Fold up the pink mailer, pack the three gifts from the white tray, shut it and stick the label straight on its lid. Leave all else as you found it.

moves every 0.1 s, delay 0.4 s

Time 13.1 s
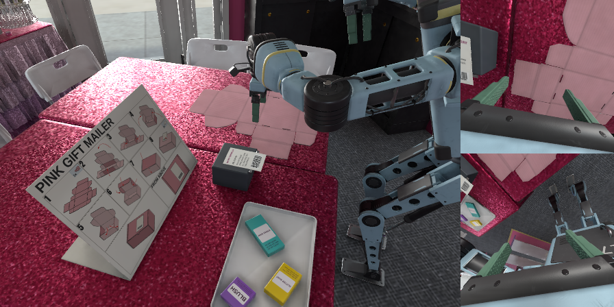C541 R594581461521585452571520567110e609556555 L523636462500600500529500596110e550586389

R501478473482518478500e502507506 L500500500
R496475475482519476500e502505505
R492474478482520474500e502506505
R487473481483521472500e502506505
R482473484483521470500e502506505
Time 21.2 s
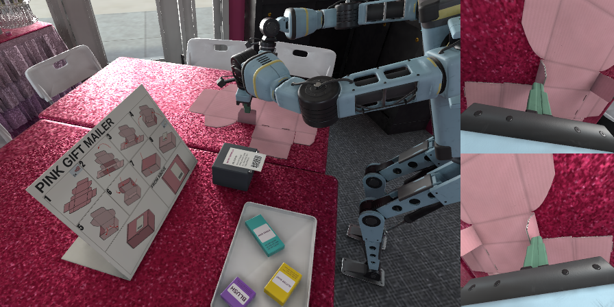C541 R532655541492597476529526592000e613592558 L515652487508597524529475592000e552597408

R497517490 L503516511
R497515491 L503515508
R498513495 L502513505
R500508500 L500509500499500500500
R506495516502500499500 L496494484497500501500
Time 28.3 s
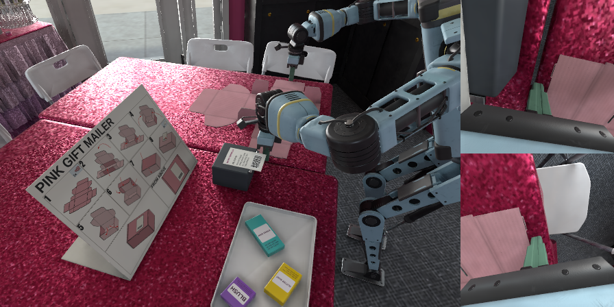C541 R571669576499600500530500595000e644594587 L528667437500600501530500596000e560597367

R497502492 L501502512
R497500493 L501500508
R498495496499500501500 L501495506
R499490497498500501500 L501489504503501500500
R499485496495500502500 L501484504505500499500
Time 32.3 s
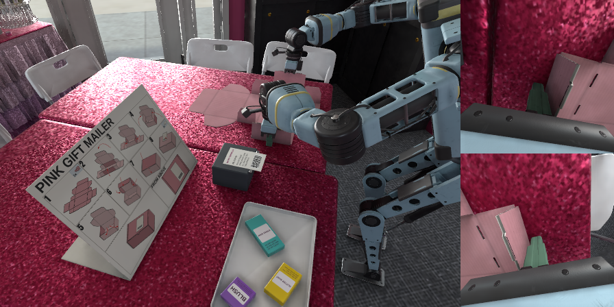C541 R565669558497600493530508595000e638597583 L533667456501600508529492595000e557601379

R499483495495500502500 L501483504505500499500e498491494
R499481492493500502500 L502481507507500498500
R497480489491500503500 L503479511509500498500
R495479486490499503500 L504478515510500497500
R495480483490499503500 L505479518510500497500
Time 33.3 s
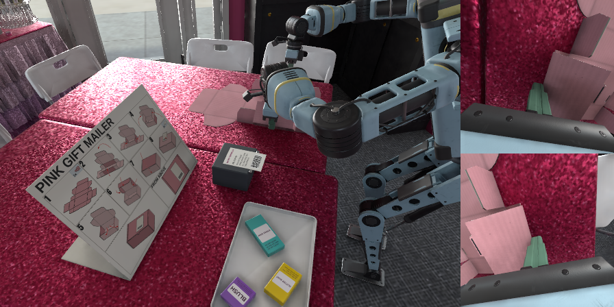C541 R562653548493598479530522593000e638592584 L536651466507597521529478593000e555596379

R507485523501499500500 L493484476500500500500
R512470530506500499500 L493469470494500502500
R512461522511500497500 L498461477489500503500
R507472512509500497500 L500473488491500502500
R502490504 L500491495496500501500e497491502
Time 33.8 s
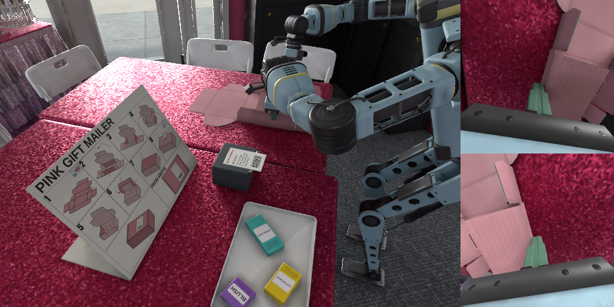C541 R561650546492597476529525592000e637591585 L536647468507597524529475592000e555596379

hold
hold
R501492479502500499510 L514500500499511501500
R501486459504500499516 L527499500499522502500
R496491448505500499500e471494480 L532499499499526502500
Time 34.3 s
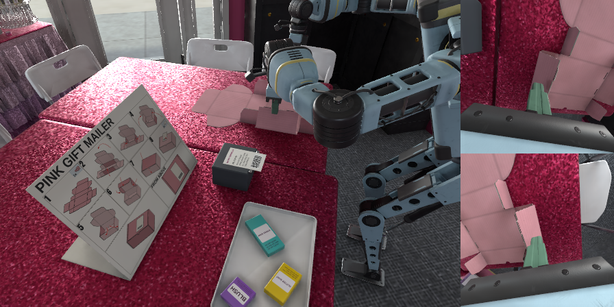C541 R564639552496599487530514594000e638584587 L536637461504599514530486594000e553589378

R490502449505500498509e466498473 L532500499499526502500
R486510449505500498500e464502467 L532499500499526502500
R485513451505500499512 L532499500499527502500
R486516456504500499500 L532500499499527502500
R489521463503500499520 L531501499499526501500
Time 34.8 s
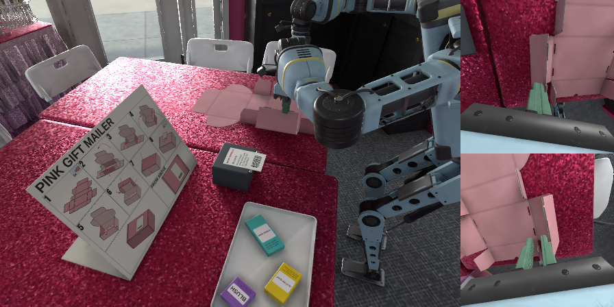C541 R562636532498600493530507595025e627583579 L548637461504599510561489579000e553589378

R493526476502500500500 L530504501499526501500e498500507
R496529486501500501527 L529508503499526502500e498501510
R497531492 L528512504499526502500
R497532493499500500519 L526515504499526502500
R498536493 L525516504499526502500
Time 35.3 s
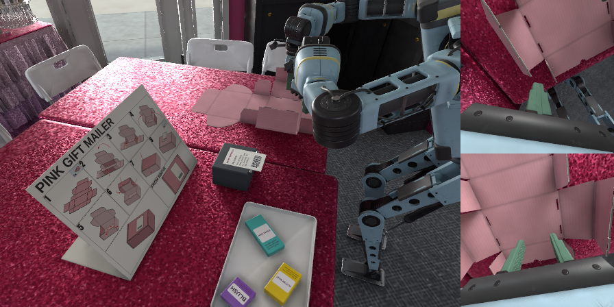C541 R556646511500600500530500595057e613587562 L565637460505600506591493540000e553590380

R499537495 L525516504499526502500
R499528497e500511493 L523517505499526502500
R499517499 L518520505499524502500
R499512500 L507529506499515501500
R501513500 L499534507e504513506
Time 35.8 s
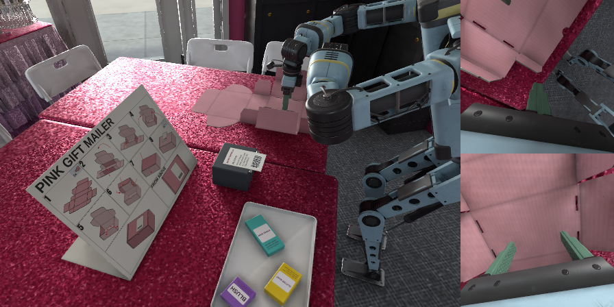C541 R555664508500600500530500595090e613597555 L579645462502600502600498493000e552594387

L496524504500501500500
R501513500 L497509502
hold
hold
hold
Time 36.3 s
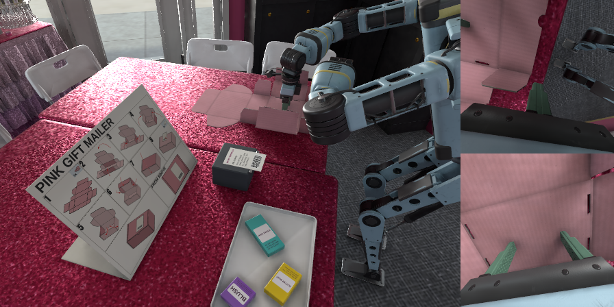C541 R554668507499600500530500595090e613598554 L583658465500600500595500469000e554600393

hold
L498500500
L497500501
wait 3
L495500502
L491499504
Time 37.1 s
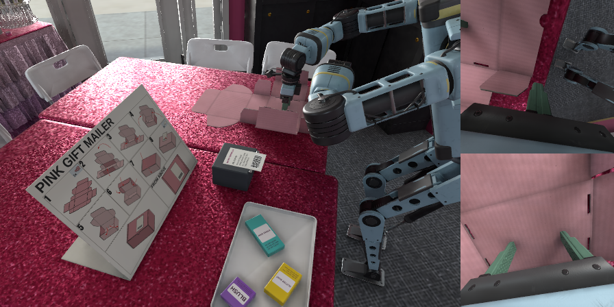C541 R554668507500600500530500595090e613598554 L582658465500600500595500470000e554600393

L490495505
L490490504
L487487504
L485487504
L482487505
L479487506501499501500
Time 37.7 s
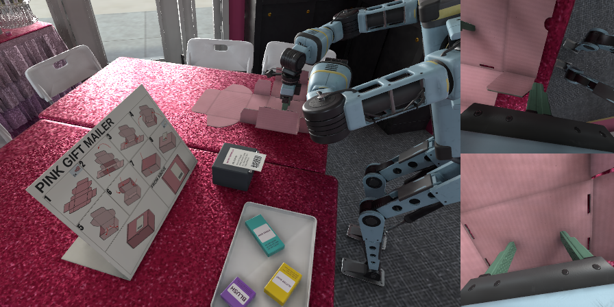C541 R554668507499600500530500595090e613598554 L579656467501600500595499469000e553598393

L476489507
L473492508
L472496508
L472501508
L472506507
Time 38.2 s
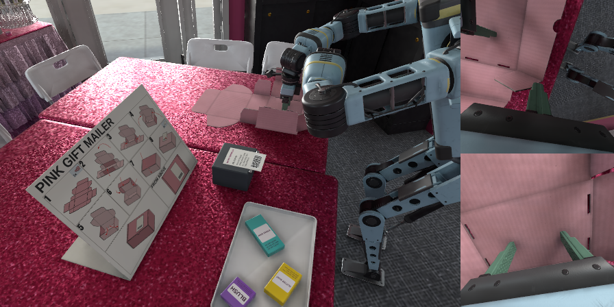C541 R554668507499600500530500595090e613598554 L572649469501600500595499470000e551594394

L475506506500501501517e498496504
L488490504500504501500
L498471502501506502525
L487470505501508502500
L468482509500509502513
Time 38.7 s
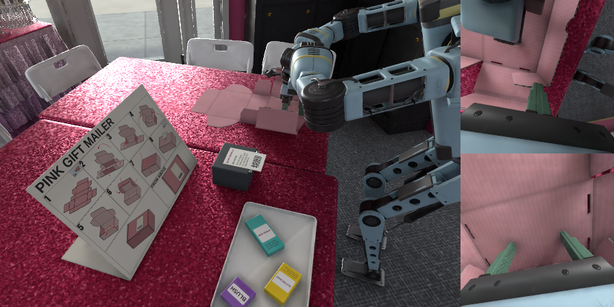C541 R554668507499600500530500595090e613598554 L559647473500600500595500469007e550591396

L455494512500509502500
L451499513501509503512
L449502513501508503500e499494513
L449502513500508503512e499493517
L450505512500508503500e499494520
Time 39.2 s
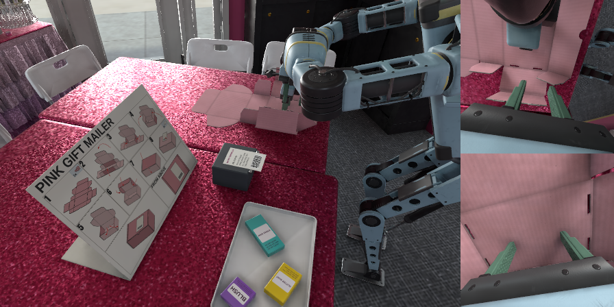C541 R554668507500600500530500595090e613598554 L548636477496600501590504456044e549585398

L451510510501507502500
L455520507501504502500
L463529503
L478523501
hold
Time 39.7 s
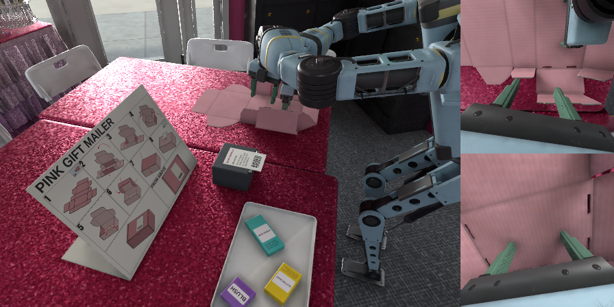C541 R554668507500600500530500595090e613598554 L520638484493600503582508443068e548582408

hold
hold
hold
hold
L499503500
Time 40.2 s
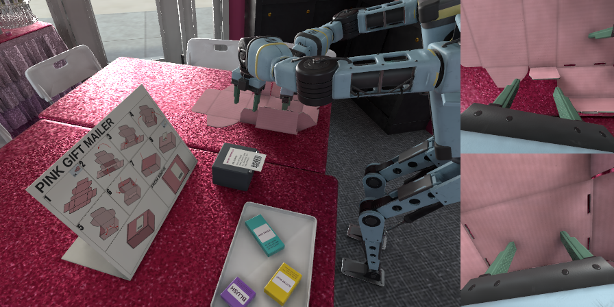C541 R554668507500600500530500595090e613598554 L513645485492600503581508442068e549586413

L499503501
hold
hold
hold
L497515501
L497529502
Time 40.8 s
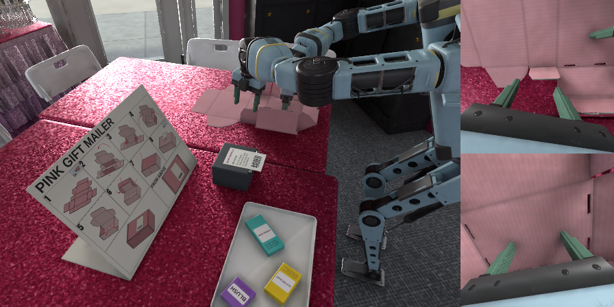C541 R554668507500600500530500595090e613598554 L513646485492600503581509443068e550586413

L501535501
L504530500
L507519498500501500500
L508506497
L507495497
L508490498499500498500
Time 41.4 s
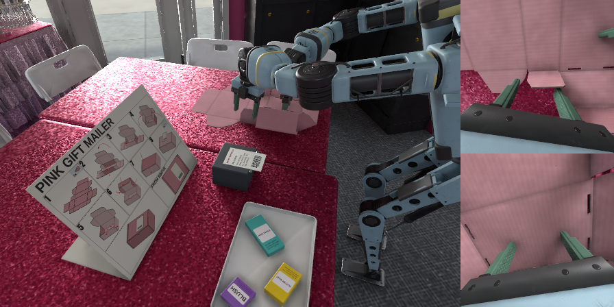C541 R554668507500600500530500595090e613598554 L513658486492600503581508443068e551592415

L510489498e497491495
L512488498499500497500
L515488496499501497500
L516489495499501497500
L518492495499501496500
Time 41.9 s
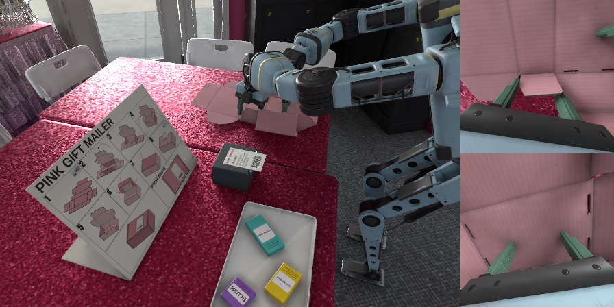C541 R554668507500600500530500595090e613598554 L516656484492600503581508442069e550591411

L520493495
L522496494498500496500
L523498493498500495500
L524502493
L524505493498501495500
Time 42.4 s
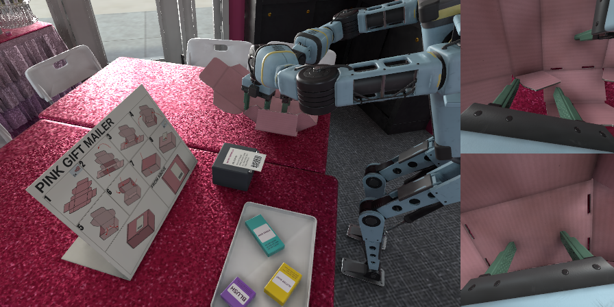C541 R554668507500600500530500595090e613598554 L523649482494600502581506442069e549588406

L524510492
R501509500500500500495 L522513492
R503492500 L514513494
R505473501500500499490
R507457503500500500500 L501509498
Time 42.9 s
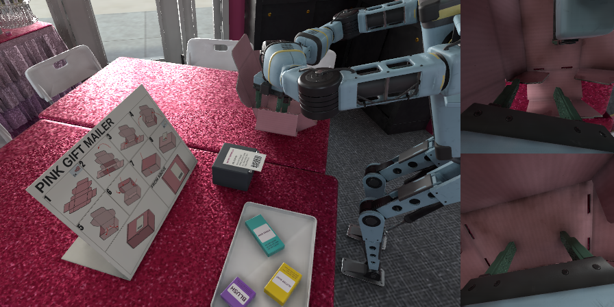C541 R554668507499600500530500595090e613598554 L536647478498600502581502442068e550589401

R513457506500500500482e504477520
R523464511
R531472516500500499478
R535477518
R536481518500500500478
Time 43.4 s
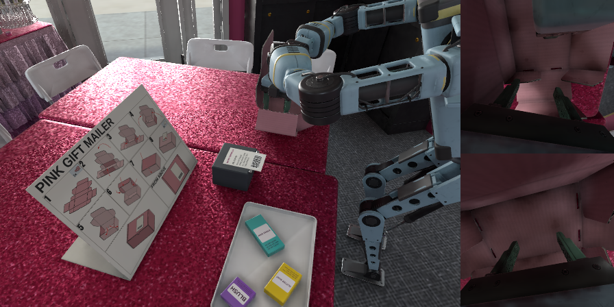C541 R557656508499600500530500595069e614592561 L539648477498600502581503442068e550590399

R538489518
R540498517500500499481
R542506516
R540512514500500499492e528503520
R528525510e522508513
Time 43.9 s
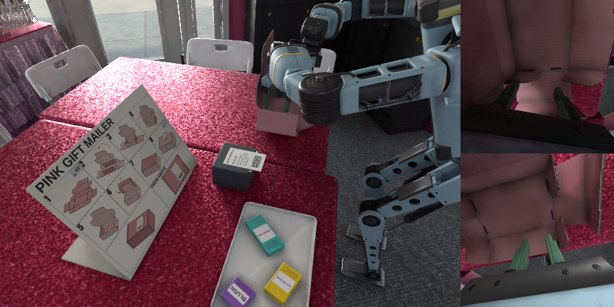C541 R575642516498600500530500595021e626587577 L539648477498600502581502442068e550590399

R514535505e513515504
R506527502
hold
hold
hold
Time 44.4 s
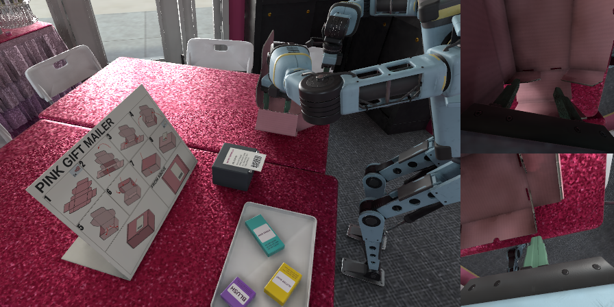C541 R594651523499600500530500595000e638591585 L539648477498600502581502442068e550590399

hold
hold
R498501500
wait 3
R489498502
R480494504500501500500
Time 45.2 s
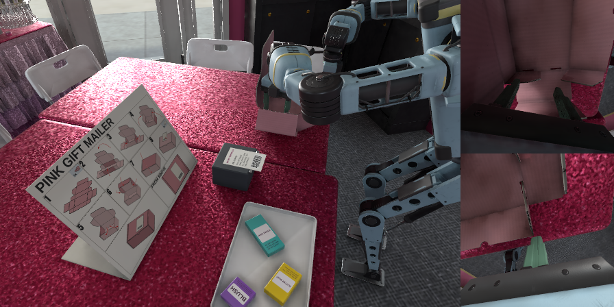C541 R594654523499600500530500595000e639592585 L539648477498600502581502442068e550590399

R478493505
R480494506
R479497506 L502508499498498496500
R478499505 L503507499497496493500
R478502504 L503506499496496492500
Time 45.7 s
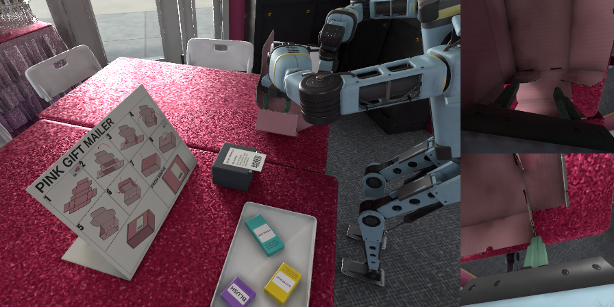C541 R588651524499600500531500595000e636591584 L539648477498600502581502442068e550590399

R478505504 L504506498496496492500
R479508505
R482511505e492500493 L503507498497498496500
R489510503 L503507499497493497500
L504507500497487497500e500501504
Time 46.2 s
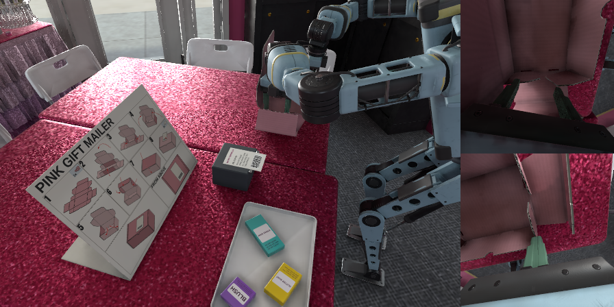C541 R576650527499600500531500595000e632589581 L540647478506600500584495447069e550590401

R497509501500500500500 L505507501497484497500
L504508501497484498500
R498509501 L504511500498490502500
R498506501499500501519 L504514498500496505500
R497491502493500503500 L503513497500499503500
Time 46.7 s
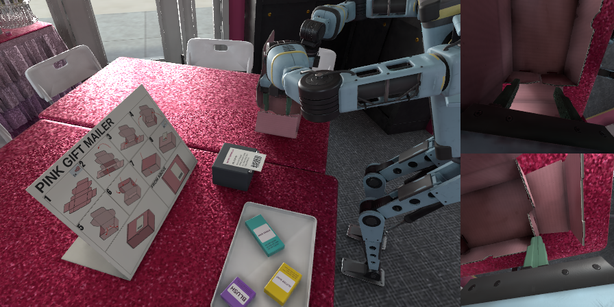C541 R573650528500600500531500595000e629589579 L541647479506600500593494463069e550590402

R496474504486500505533
R497465510482500507500 L503511497
R497469518481500507513
R497480529481500506500
R496488537481500505507
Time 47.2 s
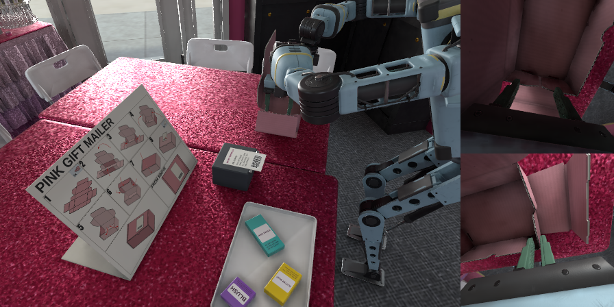C541 R572645528497599490531511595028e633588583 L542648479498600502595502469068e550590401

R497495541481500505500
R496501540481500506500
R497516537481500506500
R498531532481500506500e515519499
R497542521482500506500
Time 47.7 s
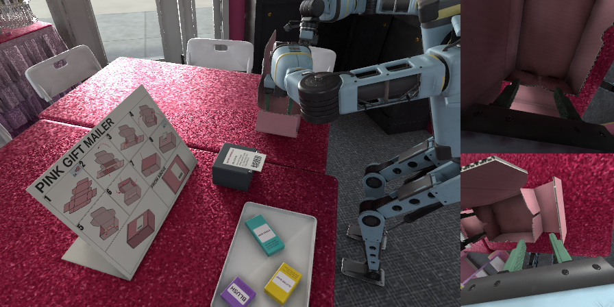C541 R571634547485587453527549583048e651589592 L542648479498600502595502469069e550590401

R496543509483500506500
R498530501489500503500
R498511500
hold
hold
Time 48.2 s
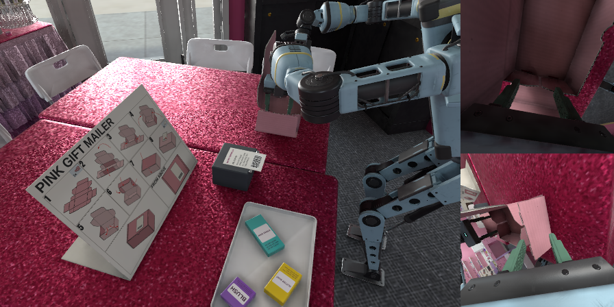C541 R570650558477567429521574563048e658601591 L542648479498600502595502469069e550590401

hold
R498510500
R495519498
R492521487
R491518477
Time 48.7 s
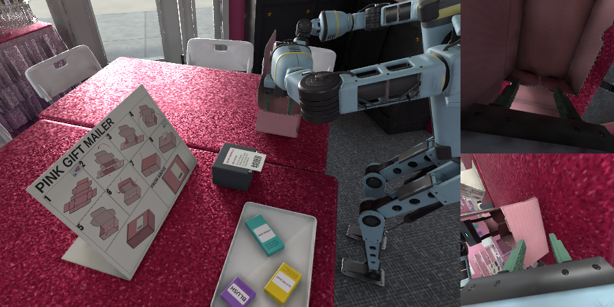C541 R569653558476564427520577561048e657602590 L542648479498600502595502469069e550590401

R492514476
R494509481
R495501488
R496493490e498495502
R496485491
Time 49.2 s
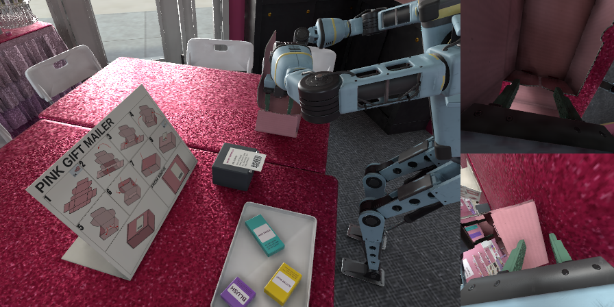C541 R566662550476564427520577561047e653608585 L542648480498600502595502469069e550590401

R496480490
R495481488502502502500
R493485487505504503500 L503512497
R492490486509505503500
R491492485512506502500 L502512497
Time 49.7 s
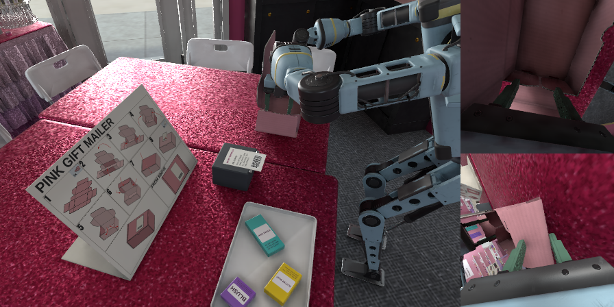C541 R564656545476565428520576561048e652606586 L542648479498600502595502469070e550590401

R491495485515507502500
R491496485517507503500
R491498484518506503500 L502512497498500498503
R490500484518505502500
R490502486518504502500
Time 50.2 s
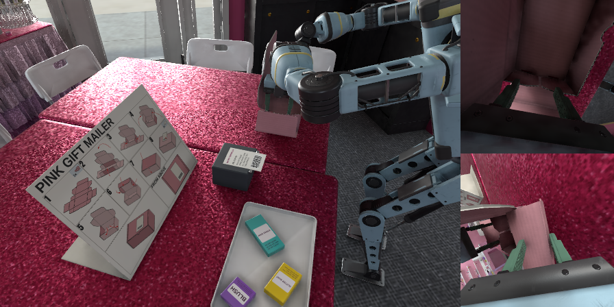C541 R560651538467575443523565572048e652600589 L542648479498600502595502469068e550590401

R491503488518504503500e479493492
R493507492518504503500
R495511497518503502497
R496516500518502501497 L501512497
R497519500518501500493
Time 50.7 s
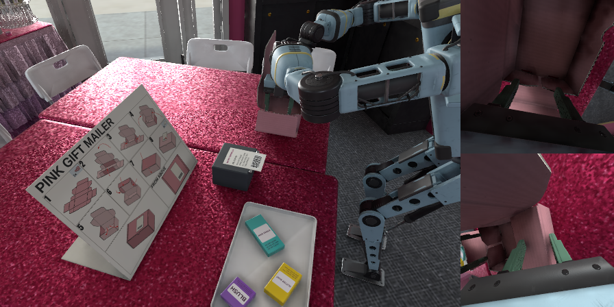C541 R556651529458588477528536589048e642596586 L542648479499600501595502469071e550590401

R499521502518501498500
R499521501515500496490
R500520504509500497490
R501518503502499498470
R503515506
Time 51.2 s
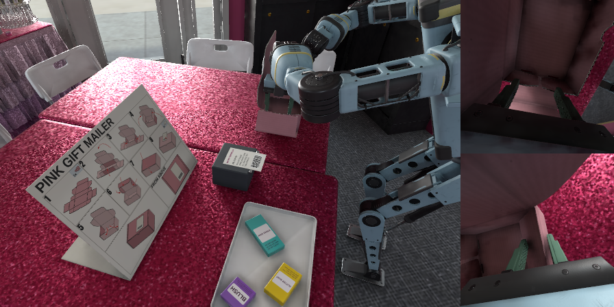C541 R555658531457590509531505595033e633597579 L542648479499600501595502469071e550590401

R502513505
R501510500
hold
hold
R501515501501501498507e498502497
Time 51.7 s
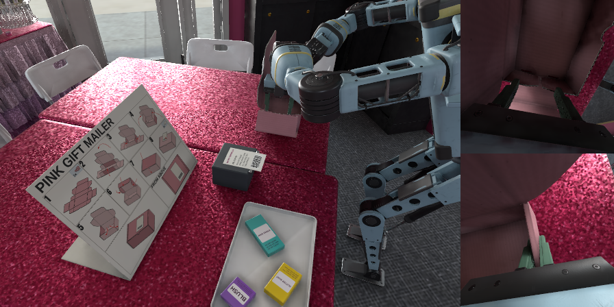C541 R556662533458590513530500595008e633598578 L542648479499600501595502469071e550590401

R502520502
R502525504503501498507
R502525505504500497500
R502524505504501497500
R502526506504501497507
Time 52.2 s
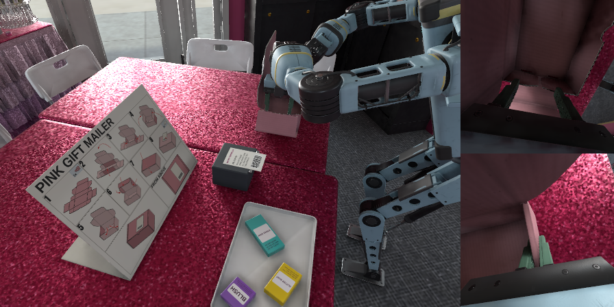C541 R556663534458590514530500595009e632598578 L542648479499600501595502469071e550590401

R502525506
R502523506504501499507
hold
hold
hold
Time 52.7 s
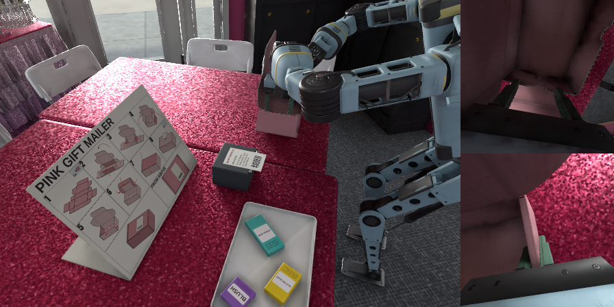C541 R556666534460591514530498596010e632599577 L542648479499600502595502469071e550590401

hold
L506494498500496498500
L510476498501492497497
R501519505 L508466498505484496500
R501516505503502500500 L505469496507478495496
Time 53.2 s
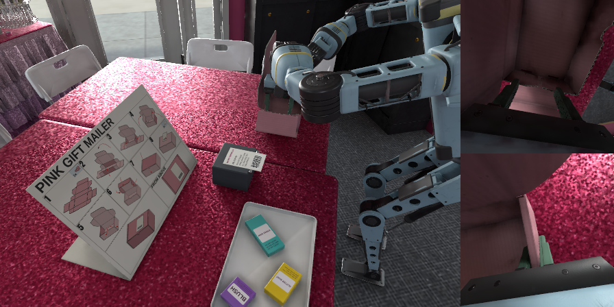C541 R556666534460591514529498596010e632599577 L542648479499600501595502469071e550590401

R501512504502502500500 L502478492507475494500e501494476
R501510504 L499484490507475493497e502496475
R500509504 L498491490506475491500e504500476
L497496489505475489497
L495498489505475488500
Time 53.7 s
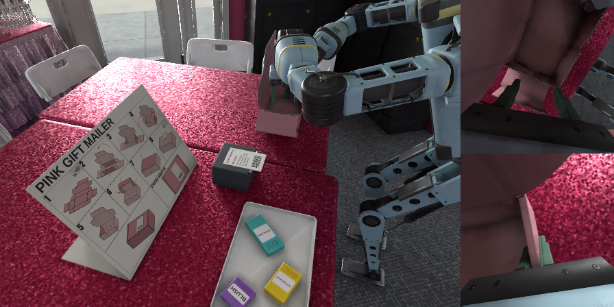C541 R556666533461591513530499595010e632599577 L546634476505599513600495504063e550587393

L494500487505476488496
L494500487505476489500
L494500487504476489497
L494500487504475489500
L494500488505475489497
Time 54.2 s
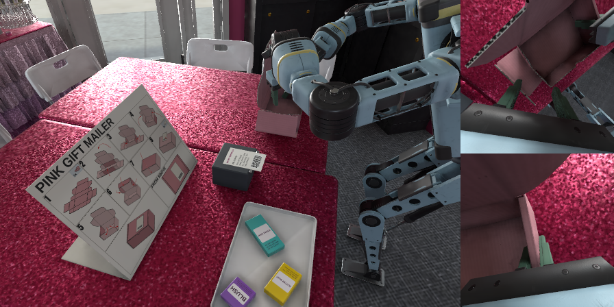C541 R556666533461591513530499595009e632599577 L544631469515595527585473546057e553588380

L494501488505476489500
L494502487505476489497e511498476
L493504486506477490500
R500509504503501501500 L491508484507481490500
L487520480511489491500
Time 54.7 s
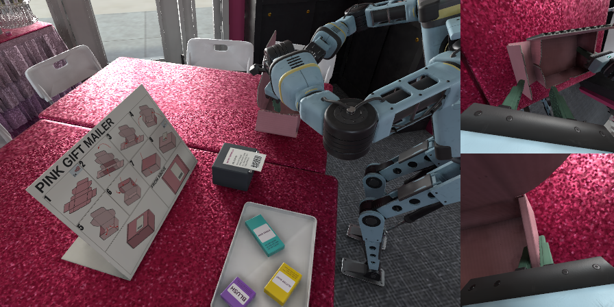C541 R556666533461591513530499595009e632599577 L542631463518588543549454574047e558590367

L484533478515496494500
L487543485517499495500
L492545494516499496500
L497530499510499498500
L499511500504500499500
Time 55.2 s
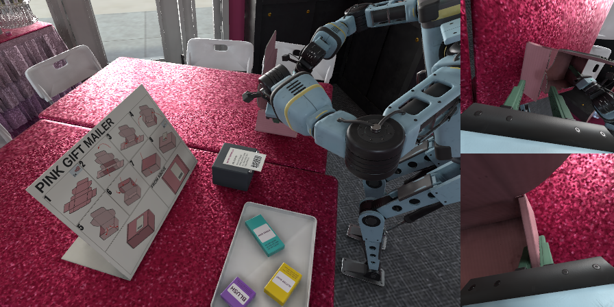C541 R556666533461591513530499595009e632599577 L537639454520576562523435573048e567593354

hold
hold
hold
hold
hold
